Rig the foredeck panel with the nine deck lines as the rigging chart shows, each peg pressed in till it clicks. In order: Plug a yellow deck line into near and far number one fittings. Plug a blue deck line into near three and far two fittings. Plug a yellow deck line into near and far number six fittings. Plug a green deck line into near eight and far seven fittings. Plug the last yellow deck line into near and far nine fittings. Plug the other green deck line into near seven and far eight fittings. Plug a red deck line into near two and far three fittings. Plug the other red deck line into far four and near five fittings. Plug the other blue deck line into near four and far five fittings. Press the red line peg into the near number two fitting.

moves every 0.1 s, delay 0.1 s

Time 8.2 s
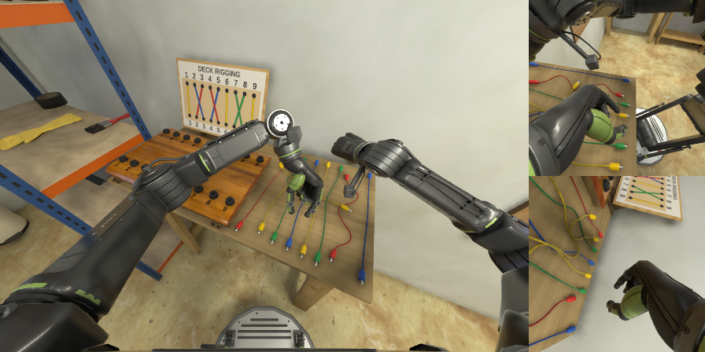C547 R571599369552567554430497571015t515525624i515568625m506544574r490540566l479539560e616583276 L522600314477575439403476507016t515475624i515432625m506456574r490460566l478461560e445576314 E500546

R491516524496482502500 L506514482495514490500
R493517524496483502500 L505515483496514491500
R495518521497486502500 L504517486497512492500e510510496
R497519518499489501500 L503520489497510493500e508503499
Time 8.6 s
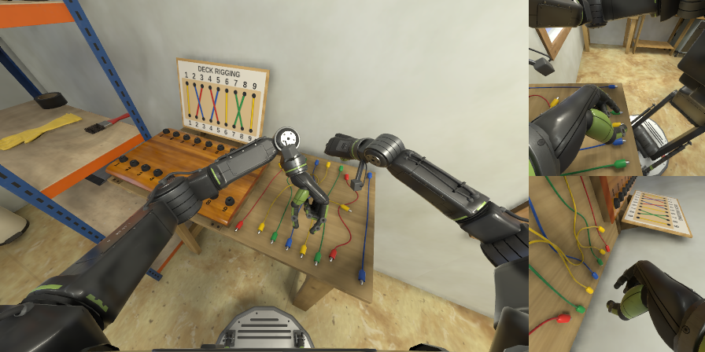C547 R568607380535572560415498552015t515525624i515568625m506544574r490540566l479539560e614582278 L525607306475575438405492529016t515475624i515432625m506456574r490460566l478461560e449584311 E500546

R499523513500492499500 L501522493497508496500e507500499
R501524510501495499500 L500523497498506498500e509500499
R503523508501497499500 L500522499499505498500e508498500
R503519506501498499500 L500519499499504498500e507497500
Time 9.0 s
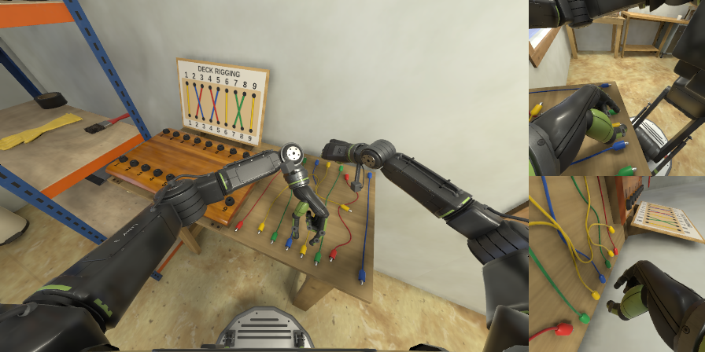C547 R568617387529572564410499543015t515525624i515568625m506544574r490540566l479539560e612584281 L526617304472574438408498540016t515475624i515432625m506456574r490460566l478461560e452585310 E500546

R501513504500498499500 L499514499499502499500e506498500
R500507502500499499500 L499509499499501500500e505498500
R499503500
R499500499
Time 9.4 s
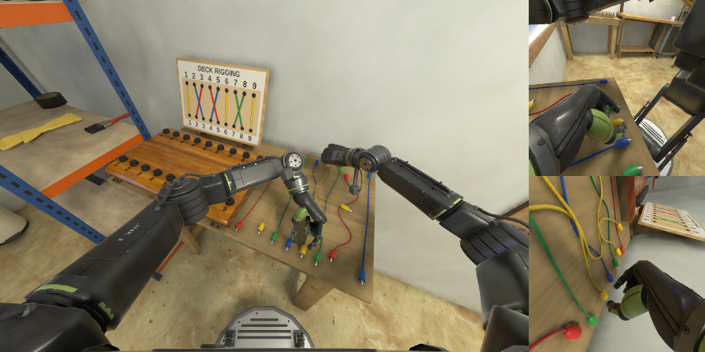C547 R569622389529571564409500541015t515525624i515568625m506544574r490540566l479539560e610586282 L526623304471573438410500543016t515475624i515432625m506456574r490460566l478461560e454584310 E500546

hold
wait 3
R498498498 L498499499
R498497498 L498498498
L498498498
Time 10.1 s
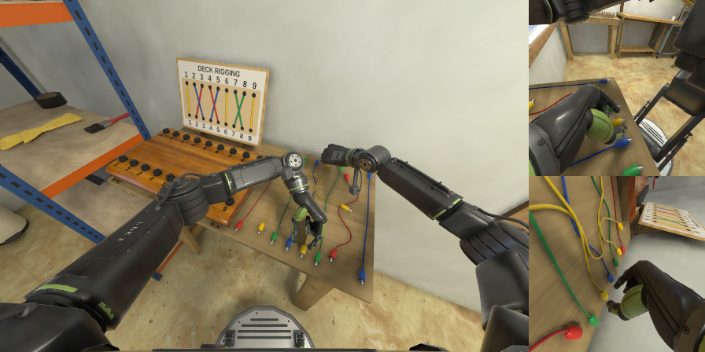C547 R569622389529571564409500541015t515525624i515568625m506544574r490540566l479539560e610586282 L526622304471573438410500543016t515475624i515432625m506456574r490460566l478461560e454583311 E500546

hold
hold
R500501503500498500500 L500502499
R501504507500496499500 L502506499e506497500
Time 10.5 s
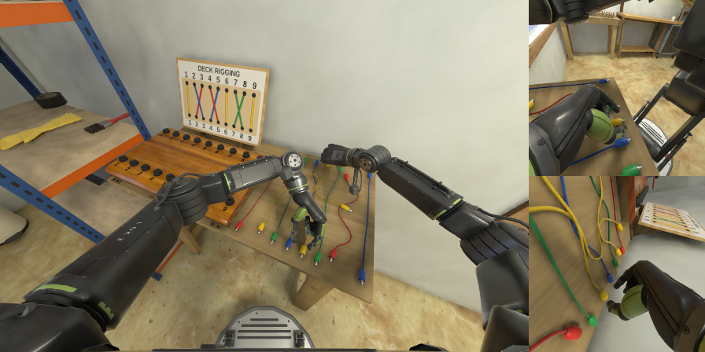C547 R569622389529571564409500541015t515525624i515568625m506544574r490540566l479539560e610586282 L525622304471573438410500543016t515475624i515432625m506456574r490460566l478461560e454583311 E500546

R501507511501495499500 L504510499e508495500
R501510513501495500500 L504512500501499500500
R501513508500496500500 L502513499
R499513502 L500513498
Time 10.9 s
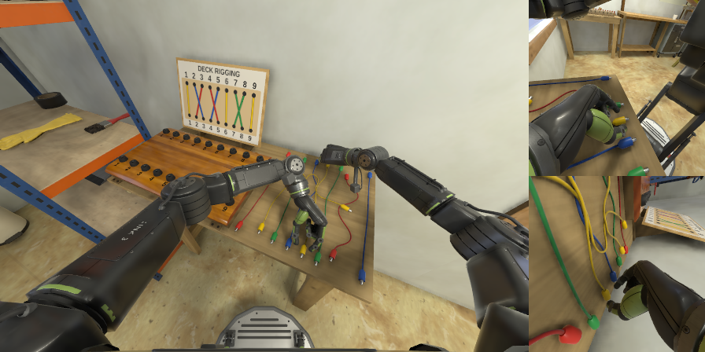C547 R570626394524570567406500534015t515525624i515568625m506544574r490540566l479539560e607587285 L527627304471573438409500542016t515475624i515432625m506456574r490460566l478461560e456583310 E500546

R499510499 L499510498
R499506498 L499506499
hold
hold
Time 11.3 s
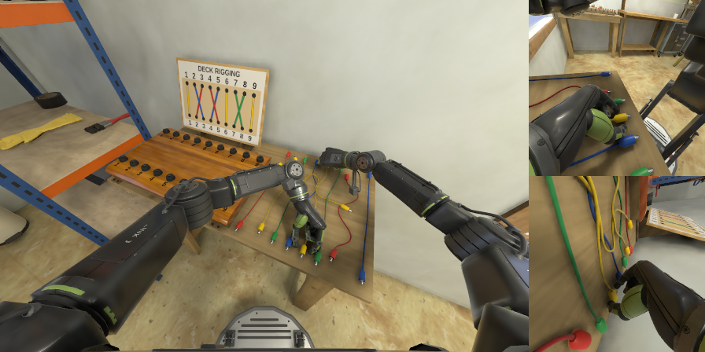C546 R570630395524570567406500533015t514526624i515568625m506544574r490540566l479539560e606588286 L528631304471573438409500542016t515475624i515432625m506456574r490460566l478461560e457585310 E500546

hold
R499500498499501500500t501504501i501494500 Lt500495500i500505500
R499498498498502500500 L499500500500500499500
Rt501505500i501494500 Li500506500
R499499498t501506500i501493500 L499499500t499496500i500506500
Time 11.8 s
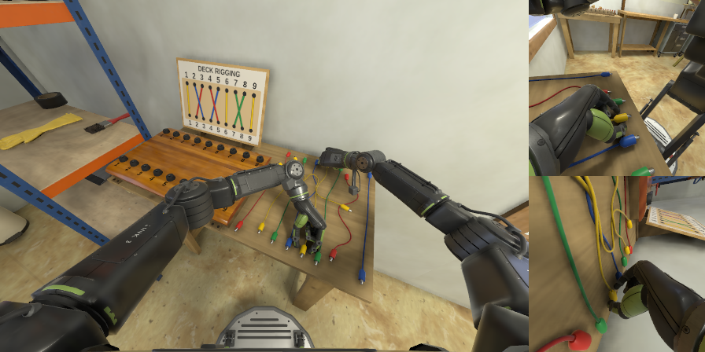C546 R570630394524571566406500534012t514528625i515565626m506544574r490540566l479539560e606588286 L528631305472573438409500542011t516471624i515435626m506456574r490460566l478461560e458585309 E500546

R499499498t501506500i501494500 Li500506500
Rt500505500i501492500 Lt499497500i501507499
Rt500502499i500496499 Lt499496500i500502499
Rt501510497i502487496m500500499r500500499l500500499 Lt500492498i502509497m500500499r500500499l501500499
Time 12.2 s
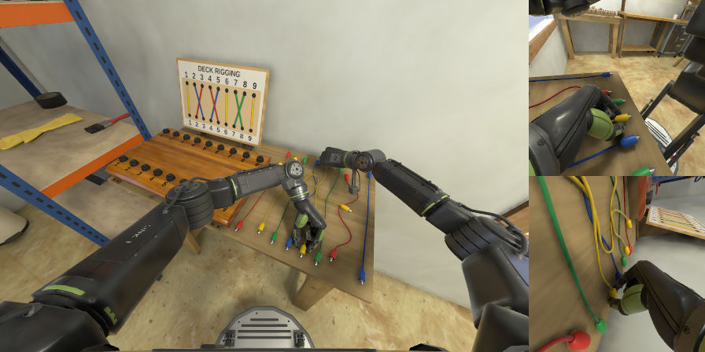C547 R570629394524571566406500535004t515533625i515561627m506544574r490540566l479539560e606588286 L528631305472573438409501542005t516469624i516440626m506456574r490460566l478461560e458585309 E500546

Rt502519493i504479491m500500497r500500497l501500497 Lt501485495i503517494m500500497r500500497l501500497
R499498498t503525490i505474488 L499499498t501481493i503520492
R499494497500502501500m500500497r500500497l501501497 L499494498501499500500t500488496i501512496m500500497r500500497l501500497
R497487495500503504500t503522492i504478491m500500497r500500497l501500498 L499487499503498500500t501490497i502510497m500500497r500500497l501500498
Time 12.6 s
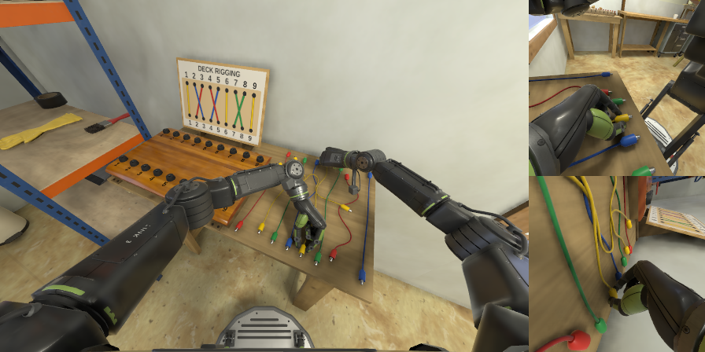C547 R570629394525571566406500535002t515534624i516558626m506544571r490540563l479539557e606588285 L528631305472573438409500542003t516468624i516443625m506456572r490460564l479461557e458585309 E500546

R495477492499506507500t501514496i502485495m500500497r500500497l500500498 L498478501506498500500m500500497r500500497l501500498
R493470490499508509500t501512496i502488496m500500497r500500497l500500498 L497473502509497500500m500500497r500500497l500500498
R491466490499511511500m500500497r500500497l500500498 L495471505511495499500e479477509
R488467491498512513500m500500497l500501498 L493472507513495499500m500500497r500499497l500500498
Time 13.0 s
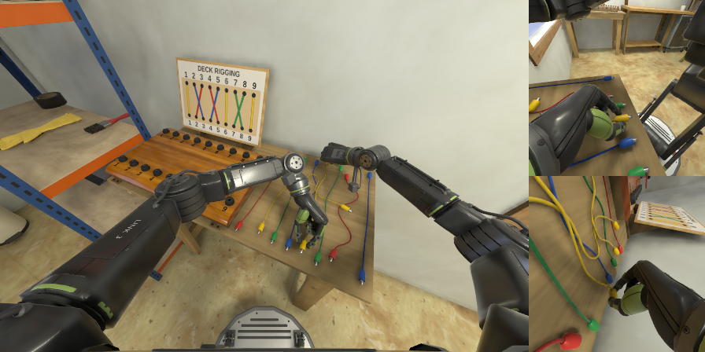C547 R568622391523574563410492542003t515533625i516559626m507544568r491540560l479540554e609586283 L527624306473578444408497539004t515468624i516442626m506456569r491460560l479461554e452581312 E500546

R487470493497513514500m500500497r500501498l500501498 L490476510514495500500
R487474495497513514500 L489481511514494500500m500500497l500499498
R487476497498512514500m500501498l500501499 L488484512514494499500m500500497r499499499
R488476497498512514500m500501498r499501499l500501499 L488484512514494499500
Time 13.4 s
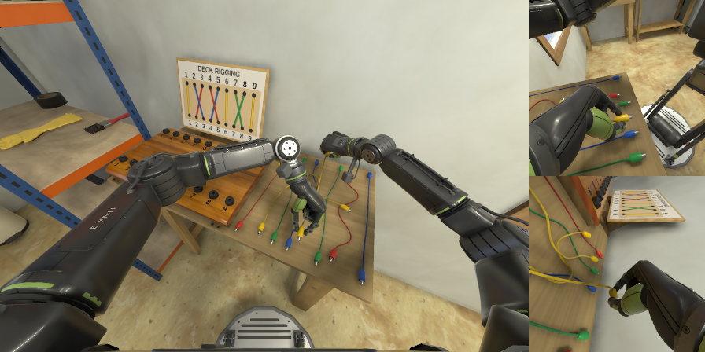C547 R563610388518580556422477559003t515533624i516559626m507544565r491541557l479541552e610586283 L524614311478589459405490530004t515468624i516442626m506456566r491459558l479460552e442571315 E500546

R488477496498513514500 L488484512514494500500
R487477496498513514500 L488485512514494500500m500499499r500499499l500499499
R487477496498513513500r500502499 L488485512515494500500
R487476496498513513500e492500508 L488485512515495500500e483478498
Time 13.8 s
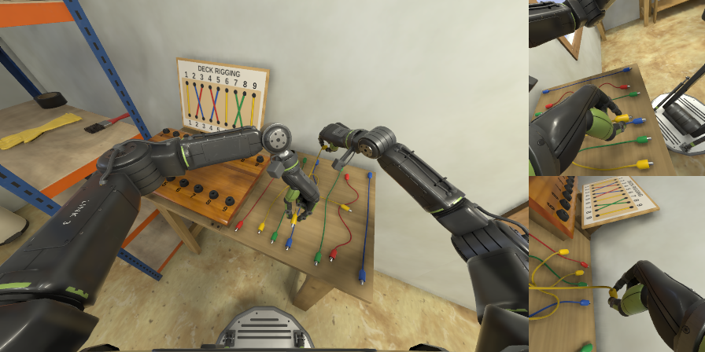C547 R558600387511585552441464572004t515533624i516559626m507545563r490541557l478542551e607588284 L520608317482596477403486518004t515468624i516442626m506456563r490458557l479459551e434563315 E500546

R487476496498513514500 L488485512515495500500
R488476497498512514500 L488485512514494500500
R487478496497512514500 L488486511514494500500
R488478496497513514500 L488486512515494499500
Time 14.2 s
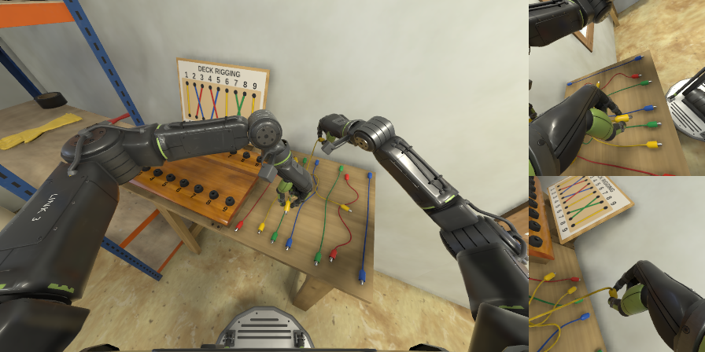C547 R552591385502588548464456582004t515533624i516559626m507545563r490543556l478542551e604589287 L515602324483599497402483507004t515468624i516442626m507455563r490458556l478459551e426554314 E500546

R488481498498513514500 L487488513514495499500t503489497r500499499l500499500
R487485499498513513500 L485490514513495500500
R488490501498513513500 L483494516512495500500
R488494502498512514500 L482498518511496500500
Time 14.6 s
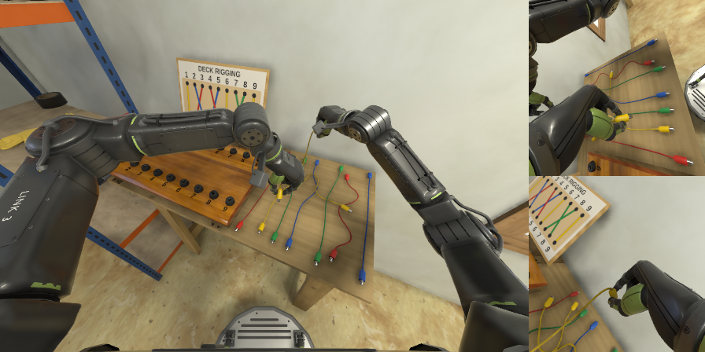C547 R547584385492589545490454588004t515533624i516559626m507545563r490543556l478542551e598590292 L510597331483597516401484495004t517468624i516442626m507455563r490457556l478458551e420549312 E500546

R488499503498512514500 L480501519510496500500
R489501503498513513500 L480501519510496500500
R489501503498513513500 L480501519510496500500
R489501504498513514500 L480501519510496500500e485500493
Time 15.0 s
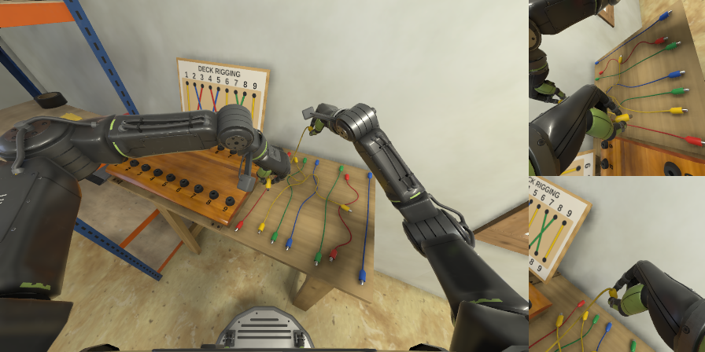C547 R542583386482588545516458589004t515533624i516559626m507545563r490543556l478542551e590594295 L502597340482594530402486486004t517468624i516442626m507455563r490457556l478458551e413548310 E500546

R489501504498512514500 L480502519509496500500e485501493
R489501503498512513500 L480501520509497500500e486502493
R489501503498513513500 L480502520510497500500
R488502503498513513500t502513497e480503506 L481502519510496500500
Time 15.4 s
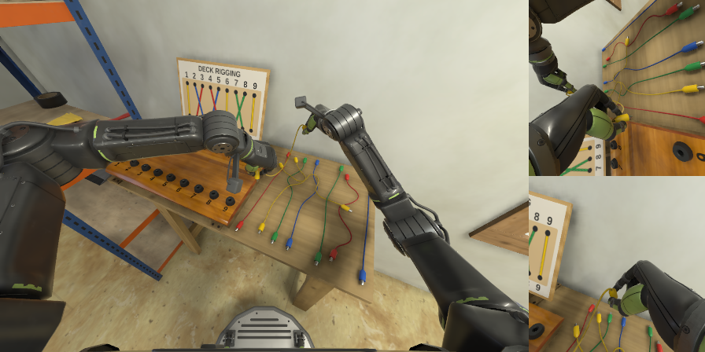C547 R537583389473584547540466585004t515533624i516559626m507545563r490543556l478542551e581597298 L494598349480589542403489479004t517468624i516442626m507455563r490457556l478458551e407549307 E500546

R490500503498511512500 L483501516509496500500
R492500502498509510500 L485501514507497500500
R494500501499507508500 L490501510505498500500
R496500500499504505500 L494500506504499500500
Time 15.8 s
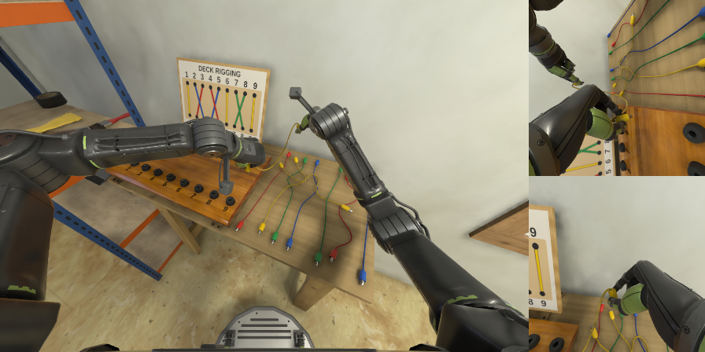C547 R532584390466580549559478577004t515533625i516559626m507545563r490543556l478542551e574599300 L486598357478583552404492473004t517468624i516442626m507455563r490457556l478458551e402551304 E500546

R499499500500502502500 L497499502
hold
hold
hold
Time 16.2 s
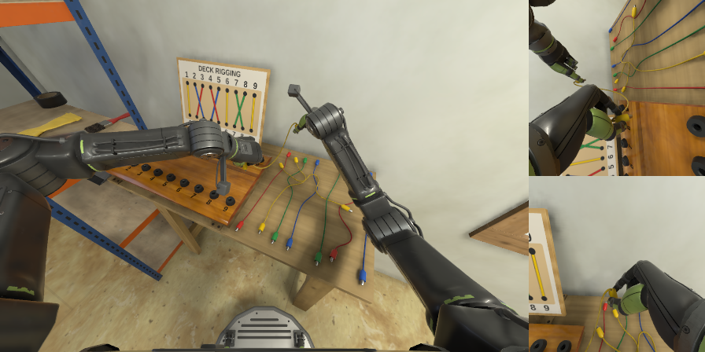C547 R531584391464579551563481575004t515533625i516559626m507545563r490543556l478542551e572599300 L484599359478581554404493471004t517468624i516442626m507455563r490457556l478458551e401552303 E500546

hold
L501499499
R501499499 L502499499
hold
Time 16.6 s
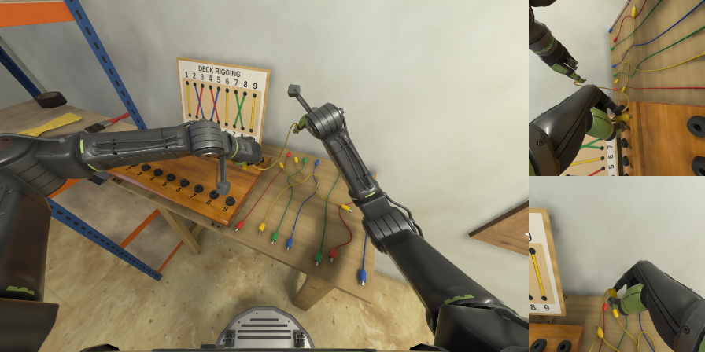C547 R531584391464579550563481575004t515533625i516559626m507545563r490543556l478542551e572599300 L484599359478581554404493471004t517468624i516442626m507455563r490457556l478458551e401552303 E500546

R501499498
R501499498
hold
hold
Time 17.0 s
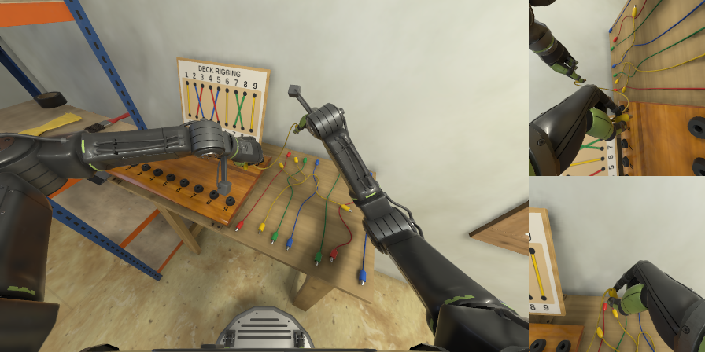C547 R532584391464579550563481575004t515533625i516559626m507545563r490543556l478542551e572599300 L485599359478581554404493471004t517468624i516442626m507455563r490457556l478458551e401552303 E500546

B503504503
B509511510
B516521518
B522530526
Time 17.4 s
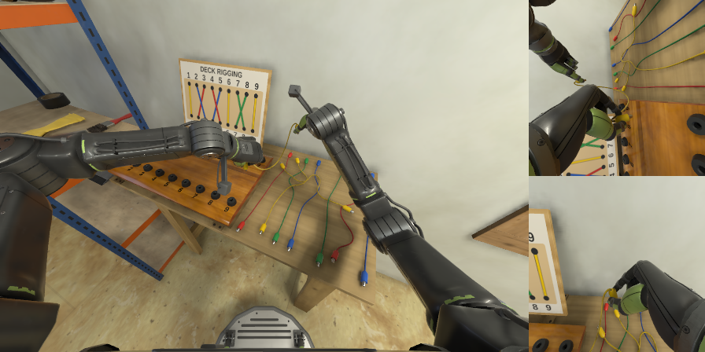C546 R531584391464578551563481575004t515533625i516559626m507545563r490543556l478542551e570599301 L484598360477581555404492471004t517468624i516442626m507455563r490457556l478458551e400552305 E500546

B528539532
B533545537
B536550541
B537552544
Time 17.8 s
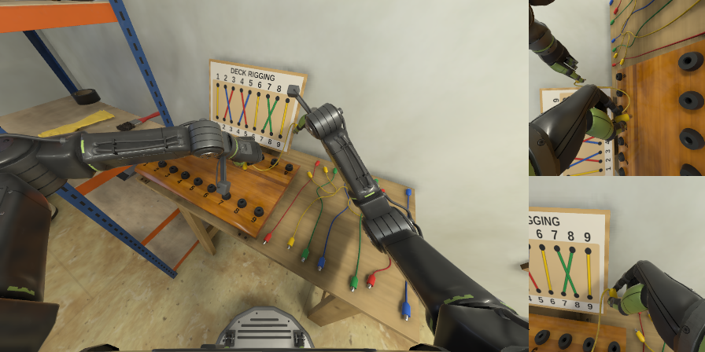C546 R531585391464579550563481575004t515533625i516559626m507545563r490543556l478542551e571599300 L484599360477581554404493471004t517468624i516442626m507455563r490457556l478458551e400552304 E500546

B537553544
B537552543
Rt503513496i502488496 B535549541
B531543537
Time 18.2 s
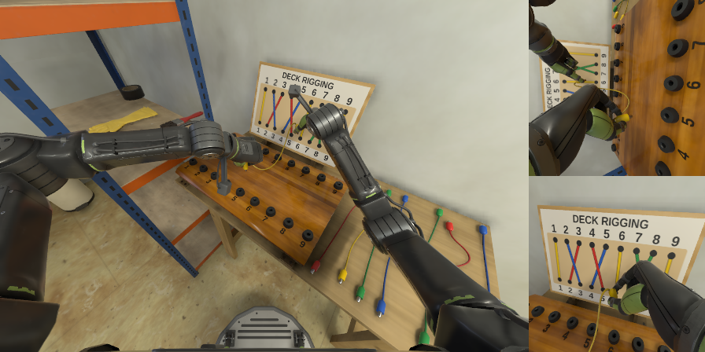C547 R532585391464579550563481575004t515533625i516559626m507545563r490543556l478542551e572599299 L485599359478581554404493471004t517468624i516442626m507455563r490457556l478458551e401552303 E500546

B527537532
B521529525
R504498497500500501500 B515520517
B508511509
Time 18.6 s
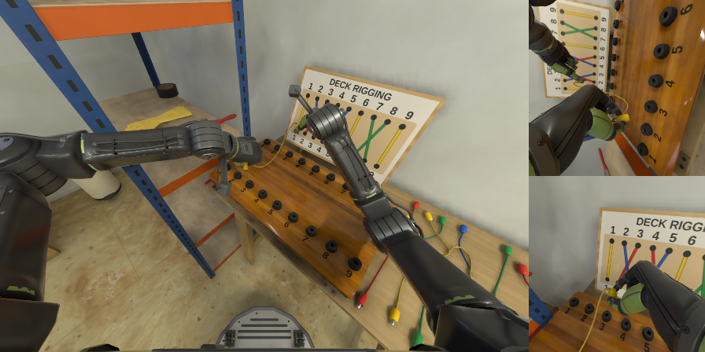C547 R532584390465579550563481575004t516533625i516559626m507545563r490543556l478542551e574599298 L485599359478581554404493471004t517468624i516442626m507455563r490457556l478458551e402551302 E500546

hold
Lt500489497i501509497
hold
Rt501513496
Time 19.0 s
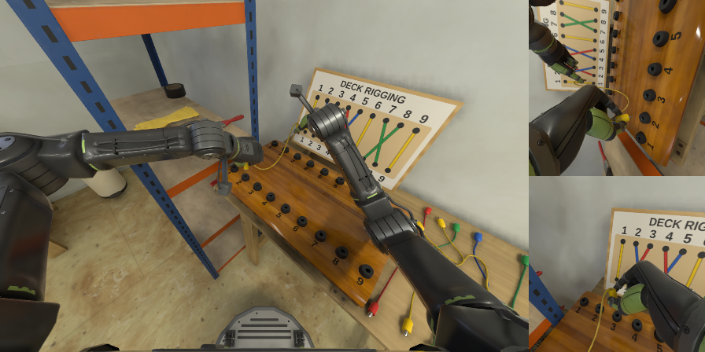C547 R532584390464578550563481575004t516533625i516559626m507545563r490543556l478542551e573599299 L485598359478581555404493472004t517468624i516442626m507455563r490457556l478458551e402551303 E500546

hold
hold
hold
hold
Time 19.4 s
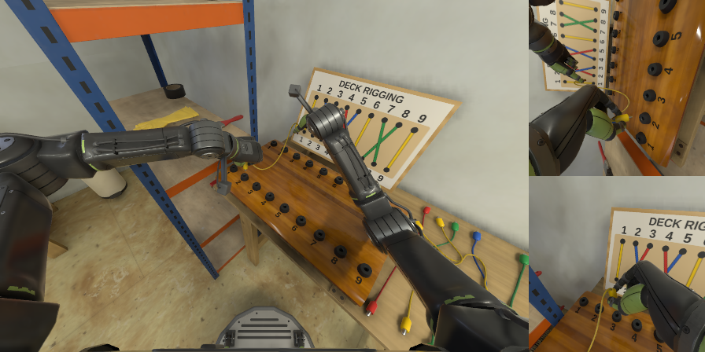C547 R532585391464579550563481575004t516533625i516559626m507545563r490543556l478542551e572599300 L485599359478581554404493471004t516468624i516442626m507455563r490457556l478458551e401552303 E500546

hold
R501499499
R500500500 L500499500
R498503503500501501500 L498501502501499500500
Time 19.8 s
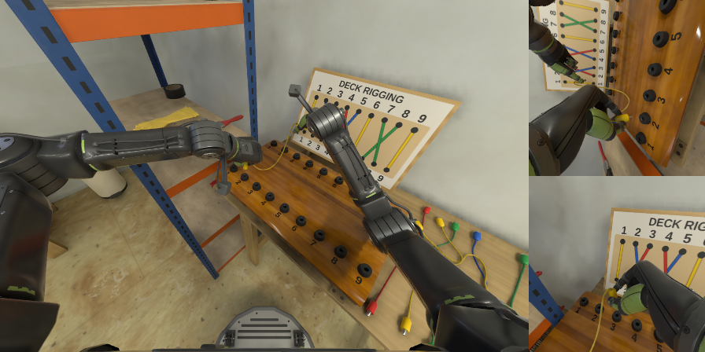C547 R532584391464579550563481575004t516533625i516559626m507545563r490543556l478542551e572599300 L485599359478581554404493471004t516468624i516442626m507455563r490457556l478458551e401552304 E500546

R495507508500502503500 L495503505503499500500
R492513515499504505500 L490505511505498500500
R489519521499506507500e487497505 L486507516506497500500
R486524527499508509500t500513496e486492508 L484509520508496500500
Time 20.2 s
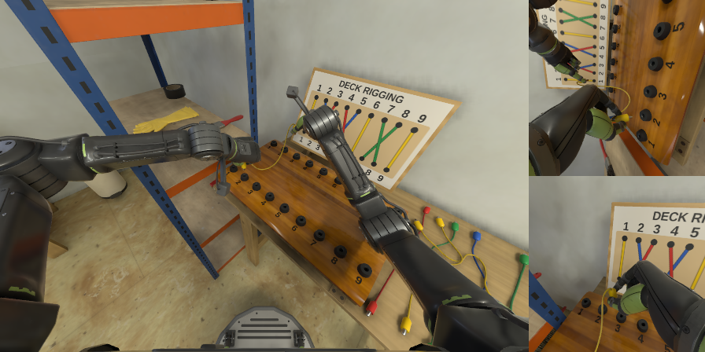C547 R530588395462577551566484573004t516533625i516559626m507545563r490543556l478542551e569600300 L482600363477579557405494469004t516468624i516442626m507455563r490457556l478458551e400553303 E500546

R485527529499508509500t500514495i502487495e479493508 L483510522509496500500
R486525527499508509500t501517494i503484494e475494507 L483509521508496500500
R488521523499507508500t501519493i503482493 L486508517507497500500
R492514516500505505500t502521492i504479492 L491505511505498500500
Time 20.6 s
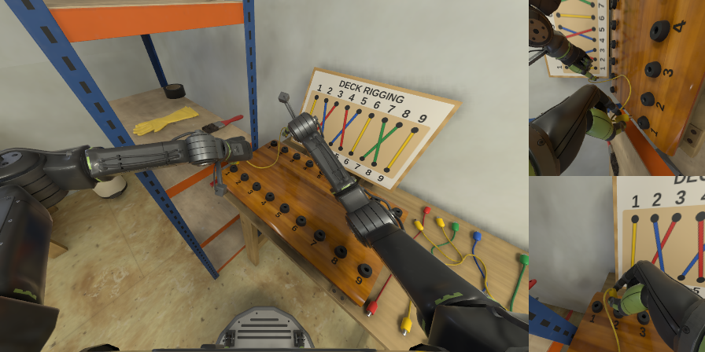C547 R524599407458573554576495565003t515534625i516559626m507545563r490543556l478542551e561597303 L475604372473572564407498463004t516468624i516442626m507455563r490457556l478458551e398558301 E500546

R496508509500503503500t502523491i504477491 L495502507504499500500t502489497
R499503503t502521493i503479492 L498500503
Rt501513496i499486495
Rt503511496i500487495
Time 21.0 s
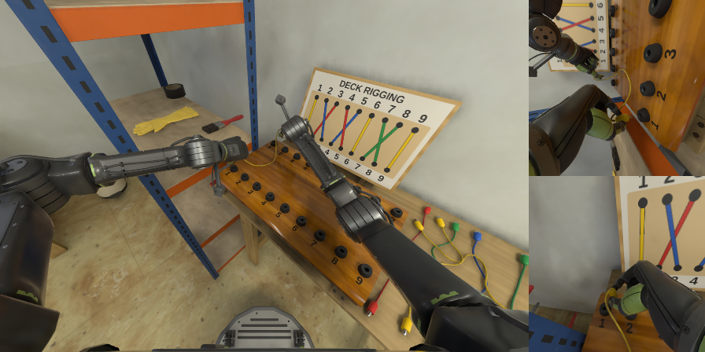C547 R522604413457571556579500561002t514535624i518559626m507545563r490543556l478542551e556595305 L472606376472568568408500461004t516468624i516442626m507455563r490457556l478458551e397561300 E500546

hold
hold
Rt502513496i501488496
hold
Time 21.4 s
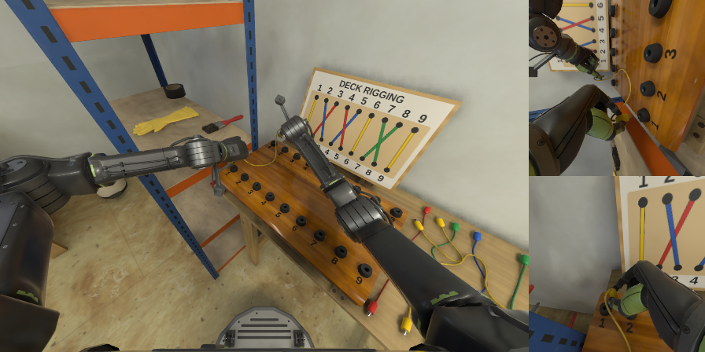C547 R521604413457571556579500561004t515533624i517559626m507545563r490543556l478542551e556595305 L472606376472568568408500461004t517468624i516442626m507455563r490457556l478458551e397561300 E500546

hold
R499502496500500501500 L500501497
R497506493499500502500 L499503496500500501500
R496507492498500503500 L498504495
